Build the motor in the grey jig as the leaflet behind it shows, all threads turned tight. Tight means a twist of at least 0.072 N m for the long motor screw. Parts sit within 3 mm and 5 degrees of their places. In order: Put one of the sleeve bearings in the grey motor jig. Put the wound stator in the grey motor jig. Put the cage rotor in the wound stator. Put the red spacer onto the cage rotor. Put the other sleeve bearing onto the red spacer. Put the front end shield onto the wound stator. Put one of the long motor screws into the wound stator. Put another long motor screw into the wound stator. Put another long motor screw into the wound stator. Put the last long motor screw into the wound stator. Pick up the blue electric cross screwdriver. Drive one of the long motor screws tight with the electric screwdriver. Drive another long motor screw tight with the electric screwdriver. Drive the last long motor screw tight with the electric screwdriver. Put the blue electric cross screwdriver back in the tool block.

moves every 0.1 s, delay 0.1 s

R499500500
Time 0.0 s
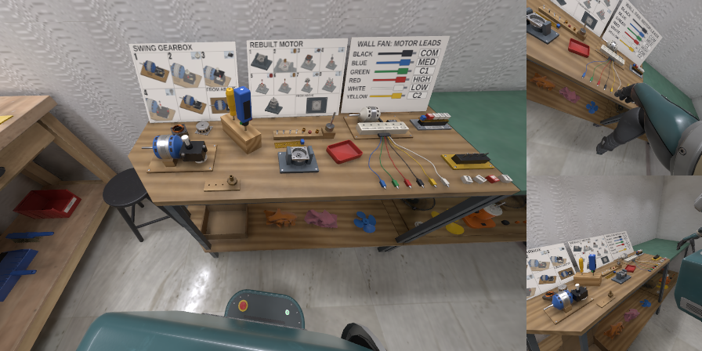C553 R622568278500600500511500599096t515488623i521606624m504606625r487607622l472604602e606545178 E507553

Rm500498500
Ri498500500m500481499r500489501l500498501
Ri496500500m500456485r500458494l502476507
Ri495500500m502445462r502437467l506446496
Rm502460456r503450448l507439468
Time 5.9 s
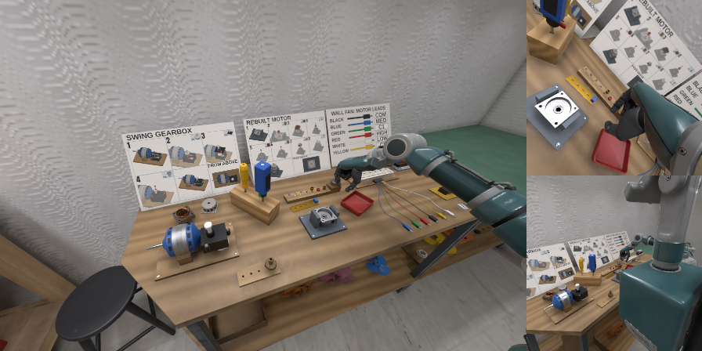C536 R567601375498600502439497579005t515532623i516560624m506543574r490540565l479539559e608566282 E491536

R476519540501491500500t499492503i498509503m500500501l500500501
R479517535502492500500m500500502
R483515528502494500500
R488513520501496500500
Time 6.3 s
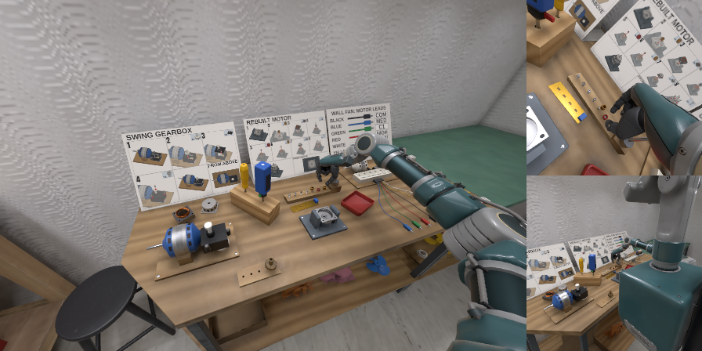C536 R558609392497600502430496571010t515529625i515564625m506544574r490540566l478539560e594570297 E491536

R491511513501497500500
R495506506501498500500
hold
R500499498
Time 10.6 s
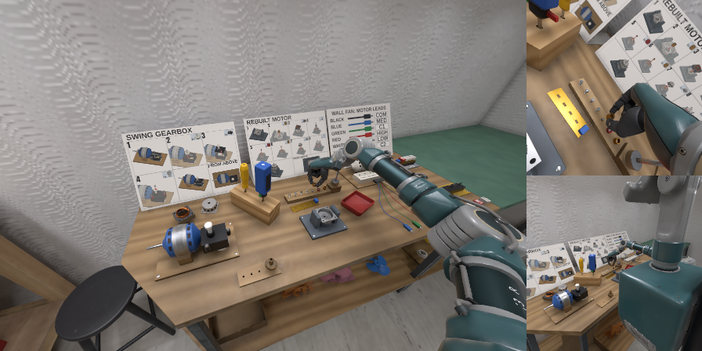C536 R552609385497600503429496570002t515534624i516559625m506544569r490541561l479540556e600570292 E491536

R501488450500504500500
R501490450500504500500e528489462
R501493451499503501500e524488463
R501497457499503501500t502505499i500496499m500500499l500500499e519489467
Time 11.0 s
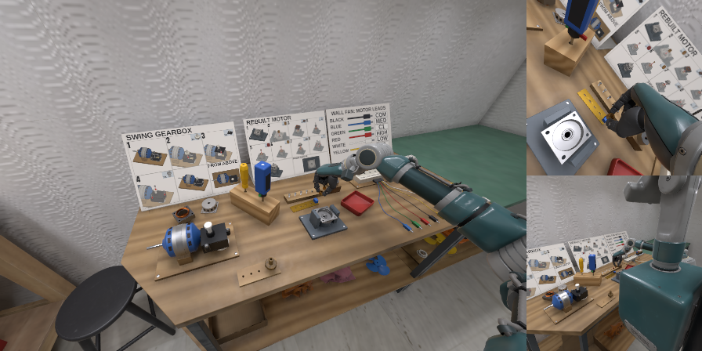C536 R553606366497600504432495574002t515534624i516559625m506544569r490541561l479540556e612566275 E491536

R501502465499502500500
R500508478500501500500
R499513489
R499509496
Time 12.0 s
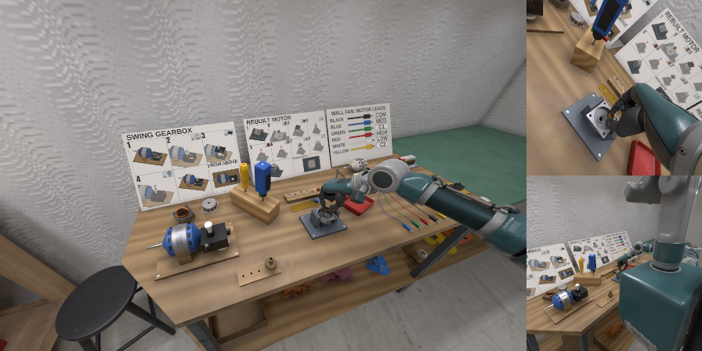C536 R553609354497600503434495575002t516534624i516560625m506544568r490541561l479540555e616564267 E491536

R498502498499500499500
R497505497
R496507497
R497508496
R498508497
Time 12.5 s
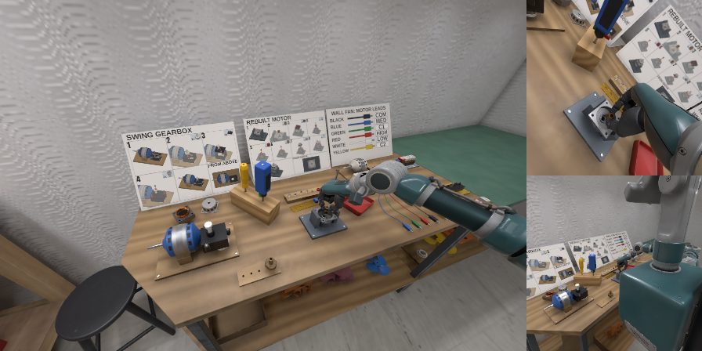C536 R552612353498600502434497575002t516534624i516560625m506544568r490541561l479540555e616564267 E491536

R499507498
R498505499
hold
R499500498
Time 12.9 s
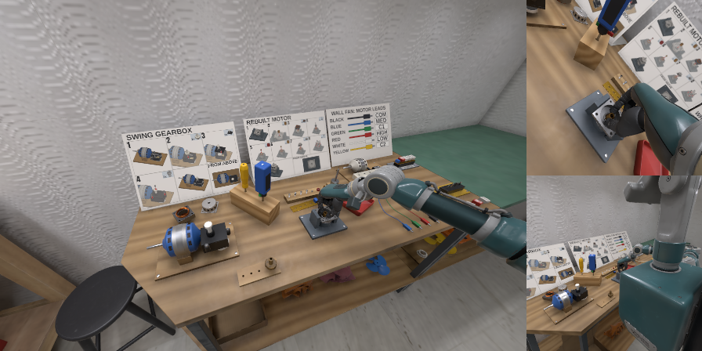C536 R552615353498600502434497575002t516534624i516560625m506544568r490541561l479540555e616565267 E491536

R500500498
hold
R500500500
hold
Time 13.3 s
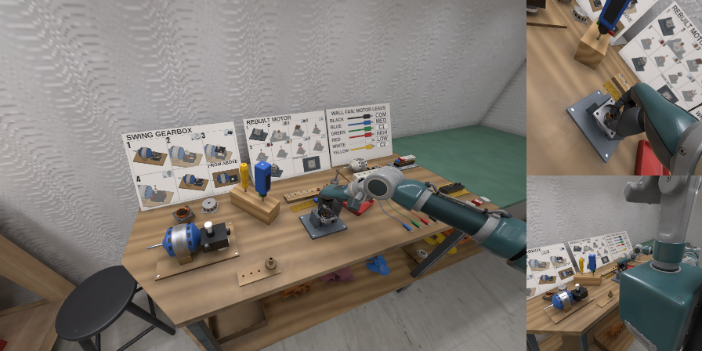C536 R552615352498600502434497575002t516534624i516560625m506544568r490541561l479540555e616565267 E491536

R498499500
R498499499t500505498
R498500498
R499500498
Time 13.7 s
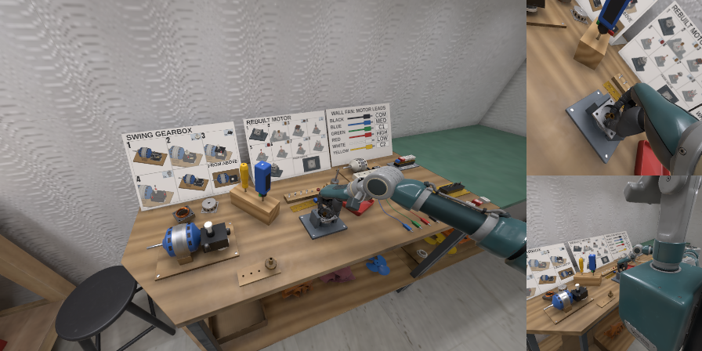C536 R552615353498600502434497575002t516534624i516560625m506544568r490541561l479540555e616565267 E491536

hold
hold
hold
Rt500503500i500498500
Rt500500501i500499500
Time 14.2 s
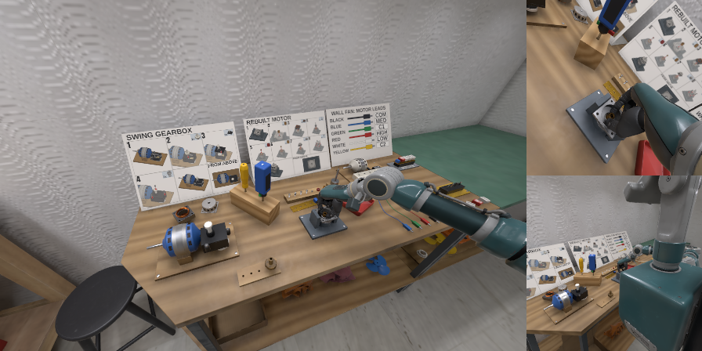C536 R552615353498600502434497575002t515535624i516560625m506544568r490541561l479540555e616565267 E491536

Rt500499500i500501500
Rt500498499i500502499
hold
Rt500497500i499503500
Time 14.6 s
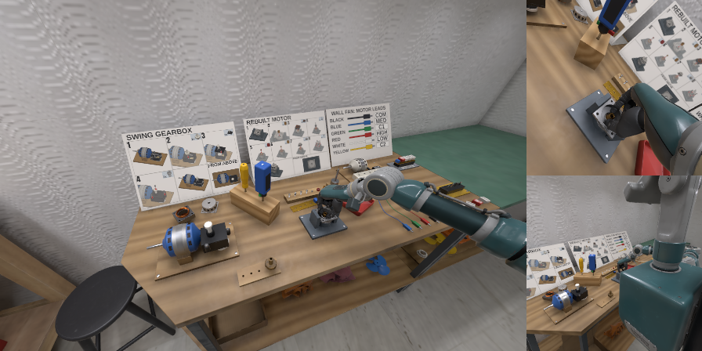C536 R552615353498600502434497575005t515533624i516561625m506544568r490541561l479540555e616565267 E491536

Rt500491500i499509500m500500502r500500502l500500502
Rt500484500i499514500m500499503
Rt500475500i500520500m500499504
Rt500466500i500529500r500500502l500500502
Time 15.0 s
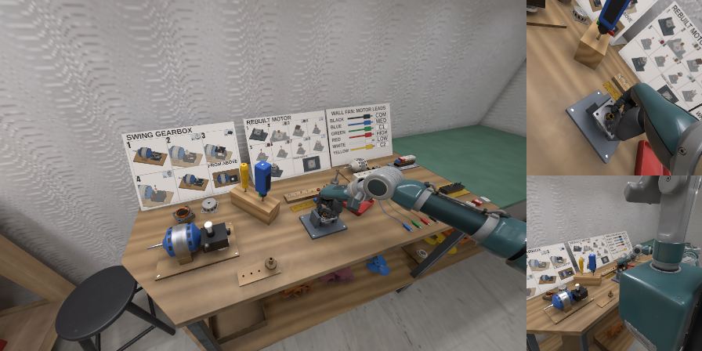C536 R552615353498600503434496575009t516530622i516564624m506543571r490541563l479540557e616565267 E491536

Rt500458499i500538499m500500502
Rt499451498i500544498m500501502r499500502
R499502498500500500500t498447495i500549496l500499501
Rt498442493i500554494r500499501
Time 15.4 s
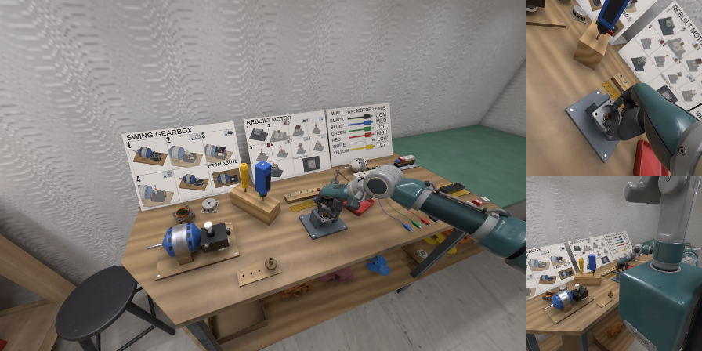C536 R552614353499600502435498576010t517530623i517565624m506543573r490541565l478540558e616565268 E491536

Rt499441492i500558491r500499501
Rt499440490i499559490l501500501
hold
hold
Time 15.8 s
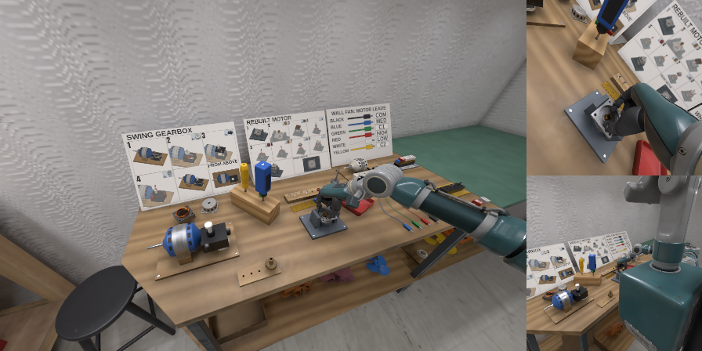C536 R552614353499600502435498576010t518528626i518563625m506544574r490540566l479539560e616565268 E491536

Rt500442489i498561490
hold
Rt501443489
Rt501444489i497561488
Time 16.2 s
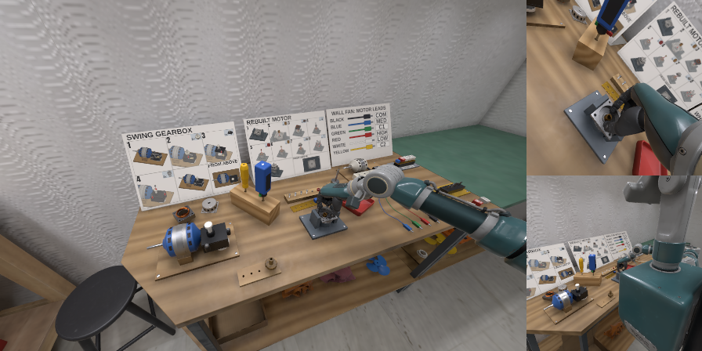C536 R552614353498600503435496576010t517528626i517563627m506544574r490540566l479539560e616565267 E491536

hold
Rt502444490i497560488
Rt503445490
Rt504447490
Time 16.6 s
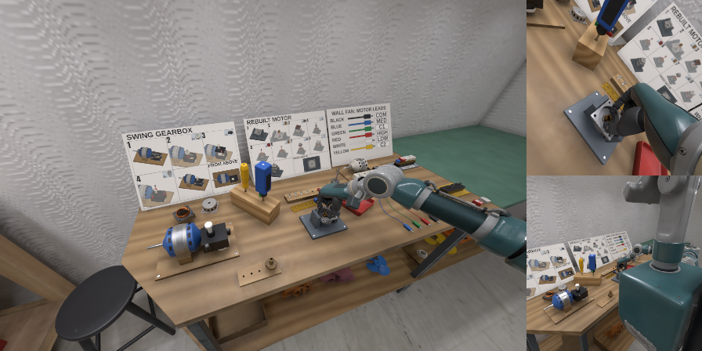C536 R552614353498600503435497576011t517527626i517562626m506544574r490540566l479539560e616565267 E491536

Rt503447491
Rt503448491
Rt502449491i497561489
Rt502450491i497561488
Rt502450492
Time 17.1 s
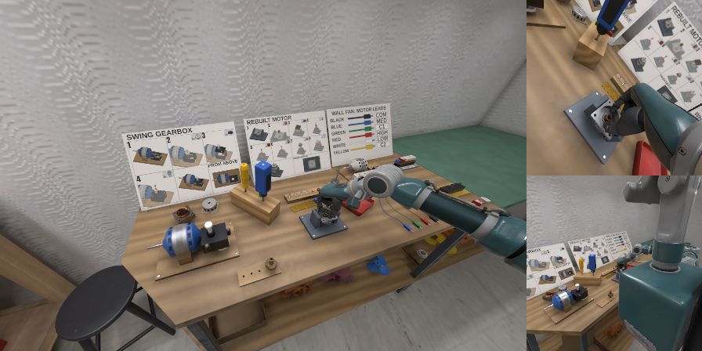C536 R552614353498600503434497575010t518528626i517562626m506544574r490540566l479539560e616565267 E491536

Rt498452493
Rt499453493i497561489
Rt494454493
Rt498455494
Rt499455495
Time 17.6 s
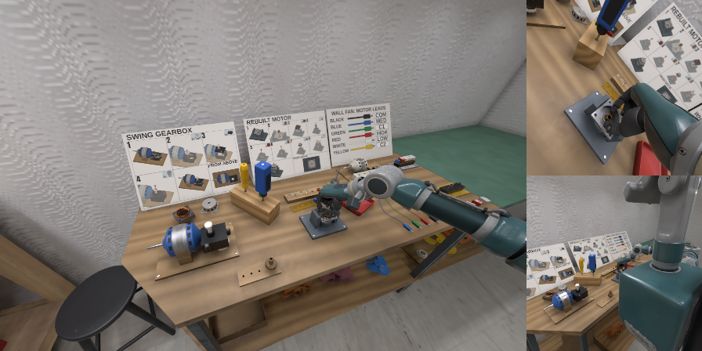C536 R552614353497600503435496576010t517529624i517563625m506544574r490540566l479539560e616565267 E491536

Rt500455495
Rt500456496
Ri498560489
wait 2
Rt499456496
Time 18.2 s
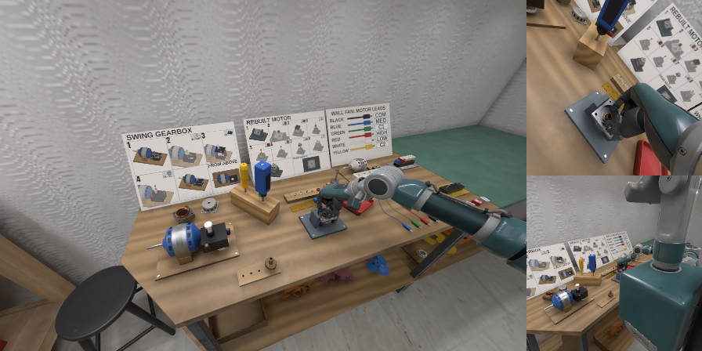C536 R552614353497600504435495576009t517530623i517564627m506544574r490540566l479539560e616565267 E491536

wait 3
Rt500456496i499558488
hold
hold
R499503497t499458497
Rt499459497i498560489
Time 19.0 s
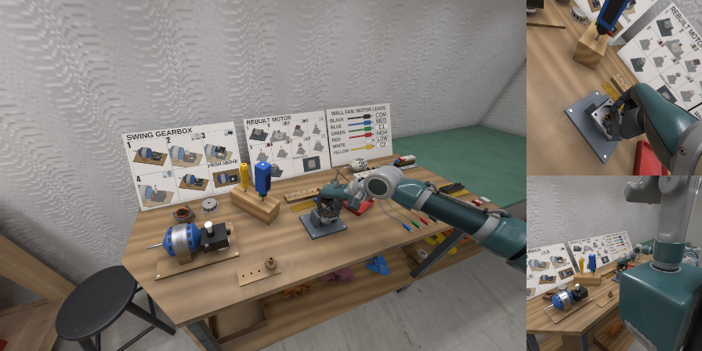C536 R552614353498600503435496576010t517529623i517563626m506544574r490540566l479539560e616565267 E491536

R499499497
R499493497
R498485498t500459497
R498475498t500459498
R498477497t501466497
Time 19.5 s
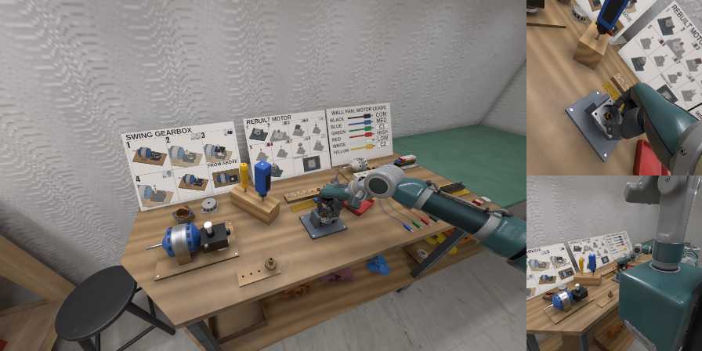C536 R552610353498600503435496576049t517507623i515598626m506544574r490540566l479539560e616564267 E491536

Rt500500501i500488503
R499498500t499509503i500473509
Rt499509503i500475507
Rt501505502i500488503
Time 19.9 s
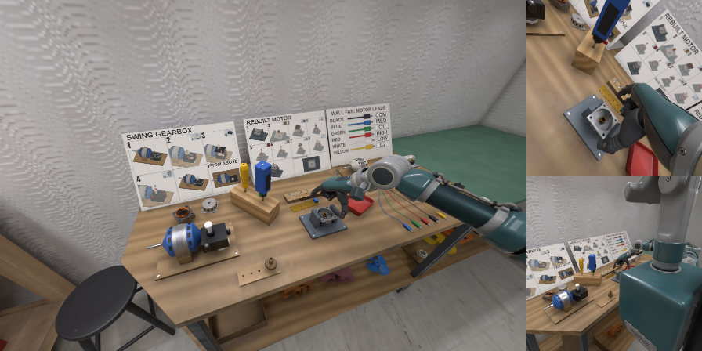C536 R552607353498600502435497576059t516498623i515599624m506544574r490540566l479539560e616564267 E491536

R499492499t499502501
R498481499
R496469499
R493458499
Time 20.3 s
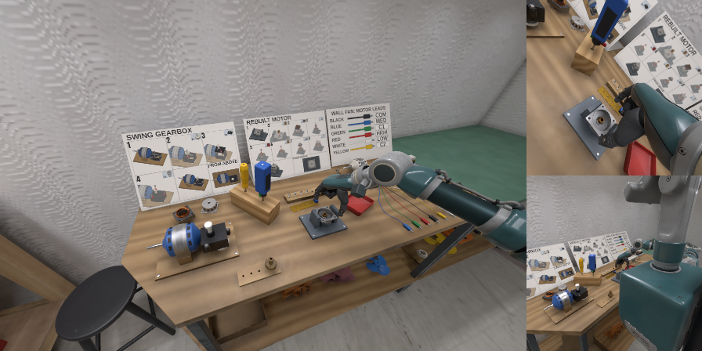C536 R552600353498600502435497576052t515501625i515592626m506544574r490540566l479539560e616563268 E491536

R489451500499499500500
R484449500
R477451501e488491525
R469456500e484489529
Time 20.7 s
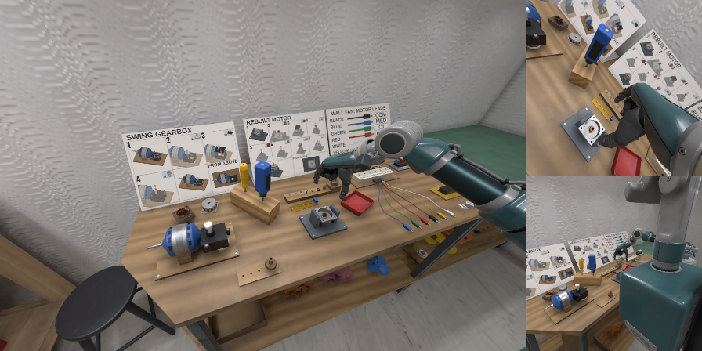C536 R547581353498600502434497575052t515501625i515592626m506544574r490540566l479539560e612560277 E491536

R461463501e479489531
R455471501
R450479502
R447487502500499499500
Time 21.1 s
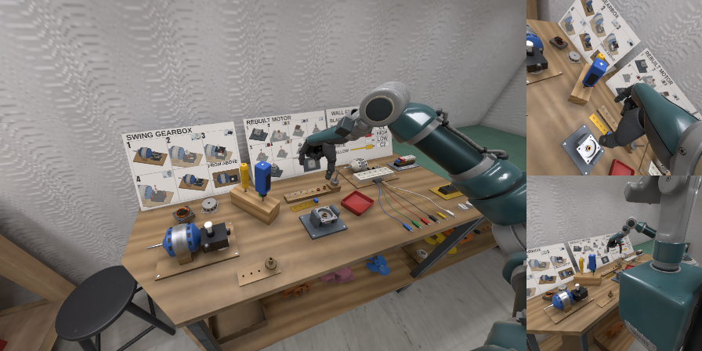C536 R527566354498600502434498575052t515501625i515592626m506544574r490540566l479539560e602555291 E491536

R446495502
R446500501500500500500
R446504501e468496525
R446507501500500500500e467495523
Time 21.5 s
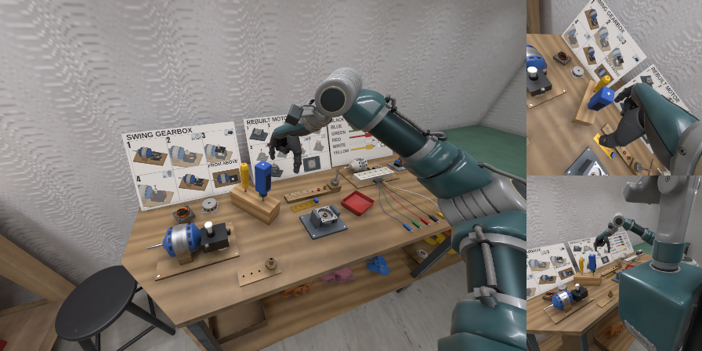C536 R508565355499600501434499575052t515501625i515592626m506544574r490540566l479539560e588553304 E491536

R446509502
R446510502
R447510501500499500500
R447509501
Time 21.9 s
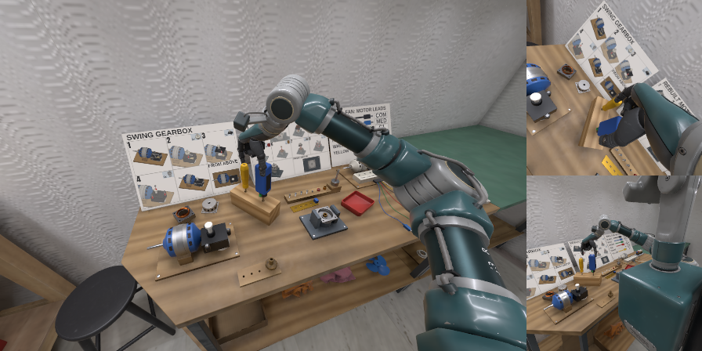C536 R485569357499600500433499574052t515501625i515592626m506544574r490540566l479539560e571552313 E491536

R447511501
R447512501e456498512
R448514501
R449517501
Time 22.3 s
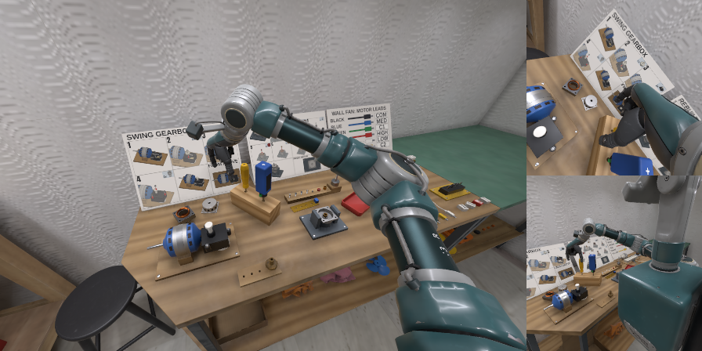C536 R460575358500600500433500574052t515501625i515592626m506544574r490540566l479539560e552552319 E491536

R451522501500500500500
R453525501
R456530501
R460535501501500500500
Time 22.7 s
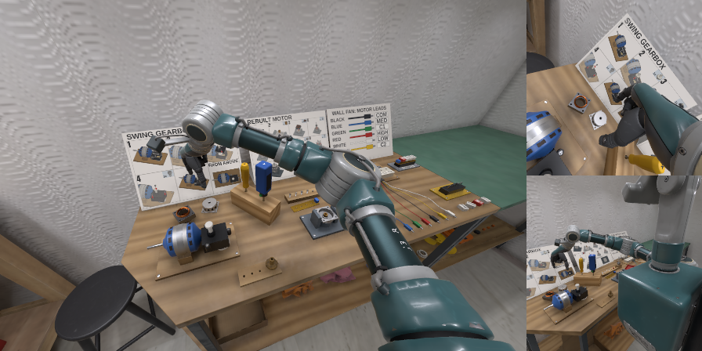C536 R442584359500600500433500574052t515501625i515592626m506544574r490540566l479539560e534556320 E491536

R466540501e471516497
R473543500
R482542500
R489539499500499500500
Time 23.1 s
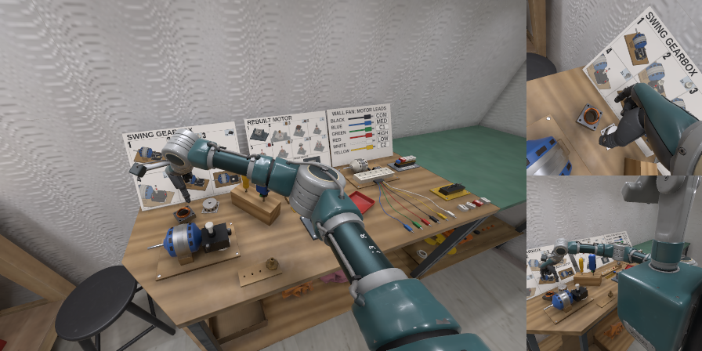C536 R429601360500600500432500574052t515501625i515592626m506544574r490540566l479539560e524564319 E491536

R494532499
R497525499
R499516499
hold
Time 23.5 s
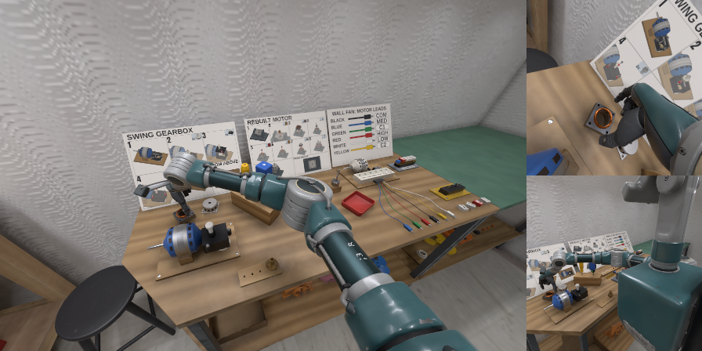C536 R426614360500600499432501573052t515501625i515592626m506544574r490540566l479539560e522570318 E491536

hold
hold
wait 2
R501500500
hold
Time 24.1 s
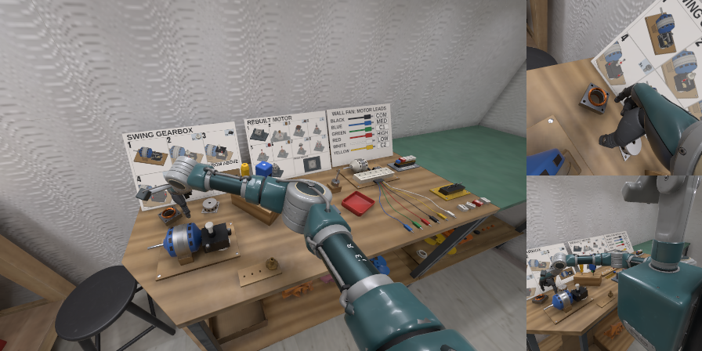C536 R426615360500600500432500573052t515501625i515592626m506544574r490540566l479539560e522571318 E491536

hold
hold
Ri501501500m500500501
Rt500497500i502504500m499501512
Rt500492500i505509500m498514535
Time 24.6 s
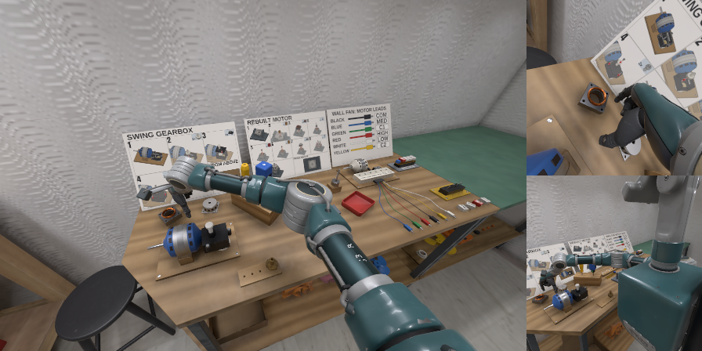C536 R426615360500600500432500573053t515500625i516593626m506543577r490540566l479539560e523571318 E491536

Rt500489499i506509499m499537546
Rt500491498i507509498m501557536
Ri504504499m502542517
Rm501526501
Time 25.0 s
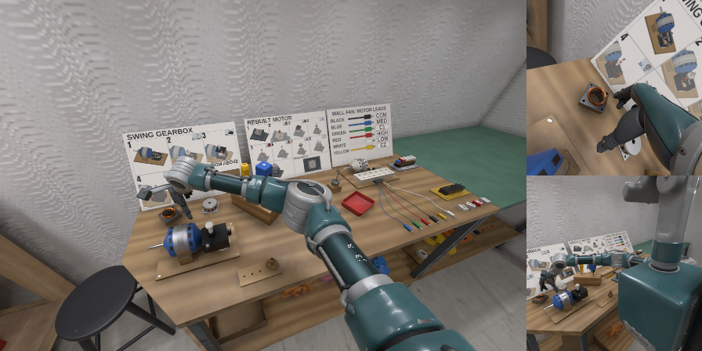C536 R426615360500600500432500573095t515489623i523602625m506595627r490540566l479539560e523571318 E491536

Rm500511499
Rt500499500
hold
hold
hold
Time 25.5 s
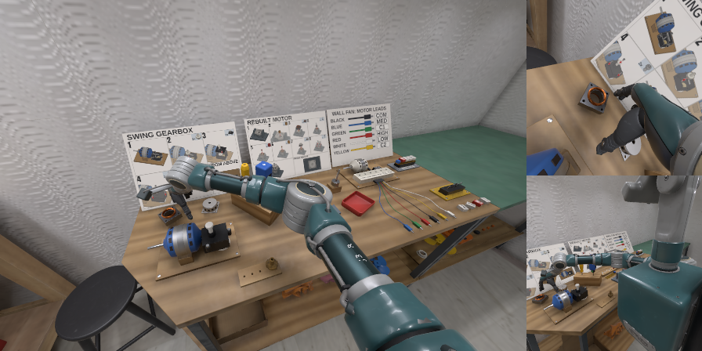C536 R426615360500600500432500573096t515487623i523605624m506606626r490540566l479539560e522571318 E491536

R490497497500498500500t500505502i500494501m500495500e489495499
R480495496500495500500t500511502i500489501m500489500e481490497
R473494495501493500500t500511501i500489500m500489499e473486496
R472496496501493500500t500505500i500496500m500496500e472491493
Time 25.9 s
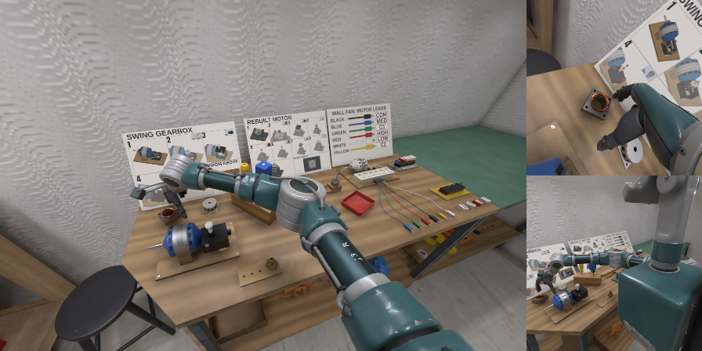C536 R419613359500600500427500569083t515497625i523594626m506596625r490540566l479539560e516566317 E491536

R478500497500495500500t500503500i500498500m500496500
R486505497500496500500t500501500i500498500m500498500
R493505498t500504501i500496500m500496500r500501498l500500498
Rt499500500i501500500m500499500r500501500l500499500
